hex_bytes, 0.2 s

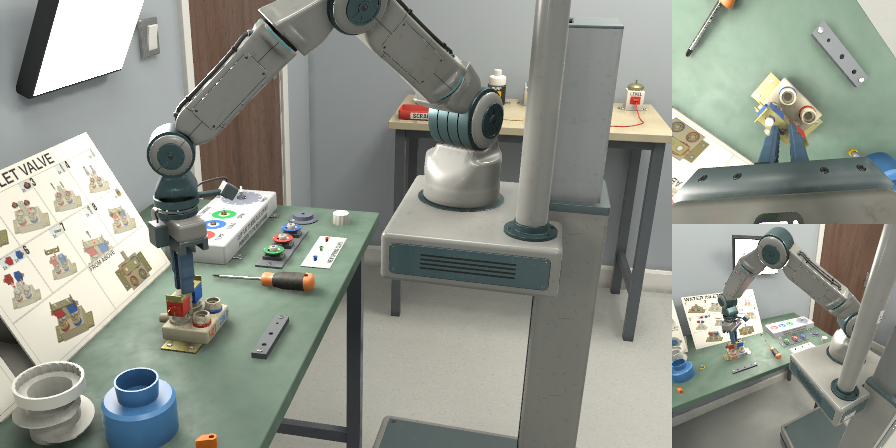R -248 517 1065, 1 100 0, 58 -1 -82, 13. Base. Camera 603, 0 36 93, 100 0 0

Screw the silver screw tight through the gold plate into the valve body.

8008027B17FA7F854BD6C800800800
